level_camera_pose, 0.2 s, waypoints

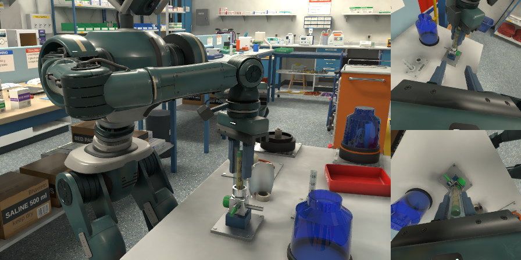R 97 299 752, 0 100 0, -58 0 82, 28. L 120 235 913, -15 58 -80, -98 0 19, 45. Base. Camera 433, 0 27 96, 100 0 0
R524575438500600500442500582028 L530559478485558420402500519045 B500500500

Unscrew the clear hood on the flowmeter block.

R524575438499600500409499541022
